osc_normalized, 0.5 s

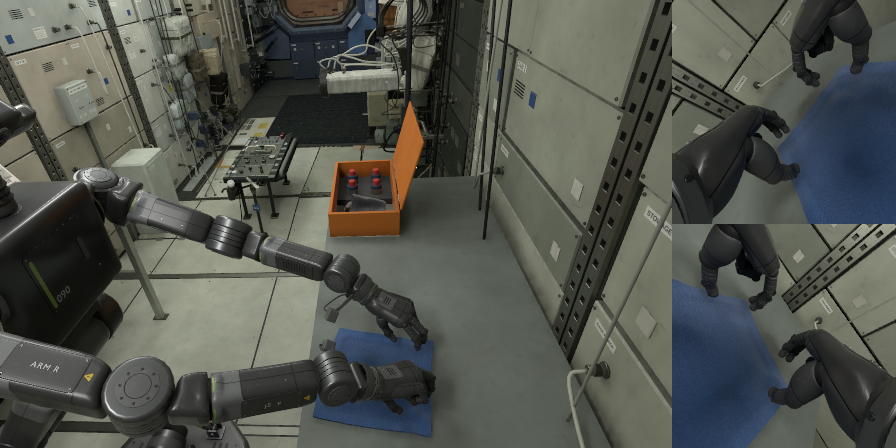R 751 -78 42, 33 0 -95, 82 49 29, 50, tips 15 14 124, 24 79 125, 7 79 125, -10 40 66, -22 39 60. L 750 74 43, 32 1 -95, -84 46 -28, 51, tips 15 -14 125, 24 -80 125, 6 -79 125, -10 -41 66, -22 -39 59. Base. Camera 690 -564 797, -10 83 -55, 99 8 -7

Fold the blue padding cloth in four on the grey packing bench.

[-0.026, -0.016, 0.114, 0.017, 0.039, -0.047, -0.04, 0.000, 0.000, 0.000, 0.000, 0.000, 0.000, 0.000, 0.000, 0.000, 0.000, 0.000, 0.000, 0.000, 0.000, 0.000, -0.016, 0.020, 0.099, 0.000, 0.016, 0.013, -0.05, 0.000, 0.000, 0.000, 0.000, 0.000, 0.000, 0.000, 0.000, 0.000, 0.000, 0.000, 0.000, 0.000, 0.000, 0.000, 0.000, 0.000, 0.000]
